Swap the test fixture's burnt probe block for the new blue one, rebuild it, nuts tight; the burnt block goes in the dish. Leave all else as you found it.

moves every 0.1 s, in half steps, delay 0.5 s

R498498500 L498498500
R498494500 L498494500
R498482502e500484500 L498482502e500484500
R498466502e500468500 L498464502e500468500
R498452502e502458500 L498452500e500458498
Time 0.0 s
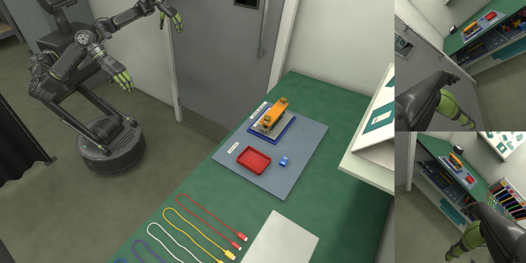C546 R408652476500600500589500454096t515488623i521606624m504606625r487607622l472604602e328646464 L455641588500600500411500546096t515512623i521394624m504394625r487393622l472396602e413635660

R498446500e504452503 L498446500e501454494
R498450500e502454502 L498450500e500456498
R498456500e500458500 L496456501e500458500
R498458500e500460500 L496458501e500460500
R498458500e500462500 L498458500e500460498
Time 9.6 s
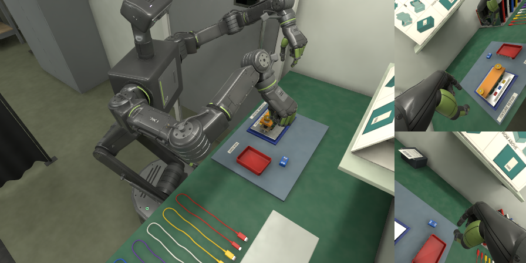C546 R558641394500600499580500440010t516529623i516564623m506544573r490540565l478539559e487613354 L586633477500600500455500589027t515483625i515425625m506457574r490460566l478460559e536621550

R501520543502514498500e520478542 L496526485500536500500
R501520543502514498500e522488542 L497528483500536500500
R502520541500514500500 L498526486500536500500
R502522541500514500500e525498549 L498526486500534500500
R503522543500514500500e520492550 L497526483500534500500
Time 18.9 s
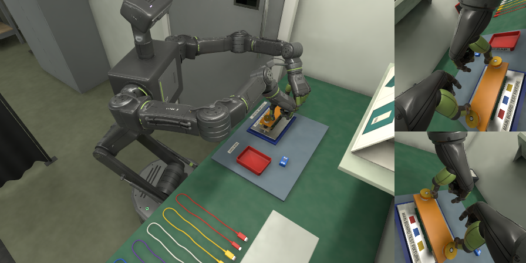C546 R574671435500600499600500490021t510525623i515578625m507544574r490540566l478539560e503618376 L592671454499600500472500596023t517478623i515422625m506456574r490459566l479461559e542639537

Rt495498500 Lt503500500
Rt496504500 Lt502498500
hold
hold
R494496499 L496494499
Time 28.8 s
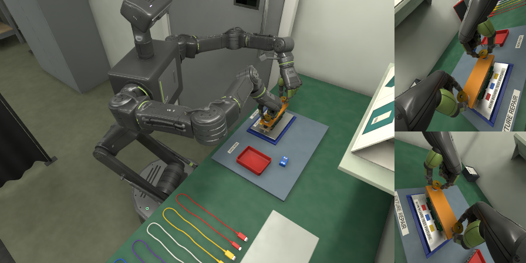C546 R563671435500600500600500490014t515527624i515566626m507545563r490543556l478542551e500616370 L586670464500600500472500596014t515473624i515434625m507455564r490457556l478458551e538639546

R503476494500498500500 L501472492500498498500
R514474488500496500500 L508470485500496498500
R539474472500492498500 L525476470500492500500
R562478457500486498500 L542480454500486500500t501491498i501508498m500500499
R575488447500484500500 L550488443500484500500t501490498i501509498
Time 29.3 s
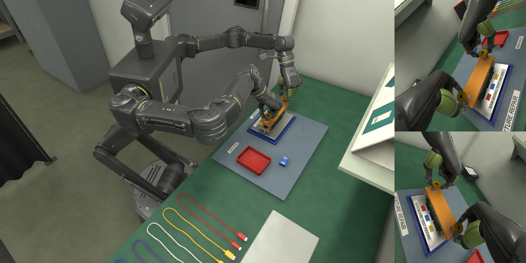C546 R563668435500600500600500490014t515527624i515566626m507545563r490543556l478542551e500615370 L586668464500600500472500596014t515473624i515434625m507455563r490457556l478458551e539637546

R578496444500482500500 L552494442500482500500t501489498i502510498
R575502447500482498500 L550502443500482498500t501488497i502512497
R571510451500484498500 L547510449500484498500
R559526459500486498500t501511498 L540526456500486498500
R546542467500488498500 L530542464500488498500
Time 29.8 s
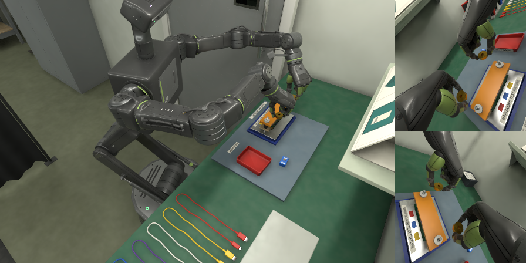C546 R576663426500600500600500500014t515527624i515566626m507545563r490543556l478542551e499615370 L595663454500600500463500593014t515472624i515433625m507455563r490457556l478458551e543634534

R530552476500492498500 L520554477500492498500e501518468
R518556487 L512556486e497522481
R507558493 L503558494498498498500e500530490
R500556498 L498558498e496532497
R498556500 L498558500e497528495
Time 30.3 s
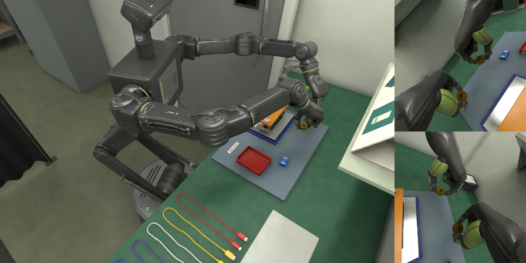C546 R595669413499600500599501514014t516527624i515566626m507545563r490543556l478542551e503624374 L607669441499600500450499587013t515472624i515432625m507455563r490457556l478458551e546635517

R496556501 L498554500
R496546501 L498544502
R498532500 L496532499
R498514500 L496514499
R496502499500498500500
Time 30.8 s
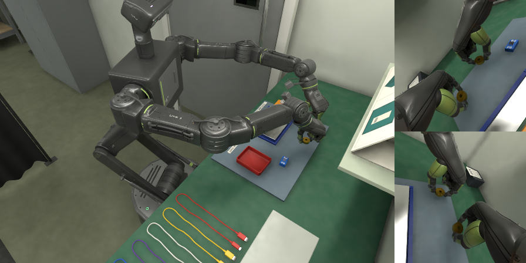C546 R598684411500600500599500516014t516527625i515566626m507545563r490543556l478542551e504631376 L610684439500600500448500585013t515472624i515432625m507455563r490457556l478458551e546640515

hold
L498500500
Rt501508498i501491498 Lt501491498i501509498
Rt500503499i500497499 L498500500502500498500t500497499i500503499
R498500500502500500500t500499500i500501500 Lt500501500i500499500
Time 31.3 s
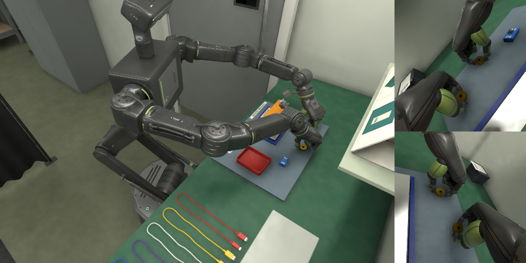C546 R598694411500600500599500516014t516527625i515566626m507545563r490543556l478542551e504636377 L610693439500600500448500585013t515472624i515433625m507455563r490457556l478458551e545645515

Rt499497500i500503500 Lt500503500i500497500
R496496499t500495500i500506500 L496496499t500505500i500495500
R496482499t499484500i500518500m500499505r500498504l501498502 L496482499t500519500i500481500m500501505r500501502l501502502
R498460500498500500500t499480499i500524499m500500506r500499504l501497503 L498462500500500502500t500522500i500475500m500502507r500502506l501502505
R498428500t499485500i500516500m499500506r500498507l501498506 L498430500t500516500i500485500m500501508r500501505l500501504
R494406501i500506500m499500506r500500504 L496404499i500496500m500500506r500501503l500501503
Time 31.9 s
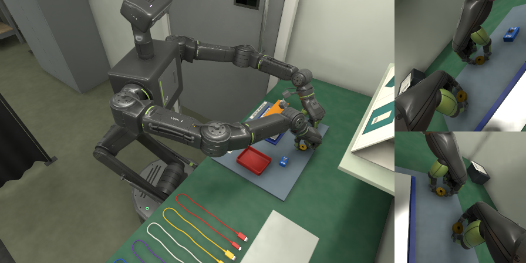C546 R598694411500600501599500516016t516525625i515566625m507545563r490543556l478542551e504637377 L610693439501600501448500585015t515474624i515432625m507455563r490457556l478458551e545645514

R489394502500504498500r500500504l500500503 L493392503498498502500t500501500m500500505r500500502l500500502
R485398506504508499500m500499504r500500502l500500502 L491396509497496504500i500502500e501452504
R471424514511516498500t500501500r500500502l500500502 L483424519493494507500r500500502l500500502e500466522
R458456520515526496500 L475456530490490511500r500500502
R451482525519530497500r500499501 L472480536488488514500l500500502
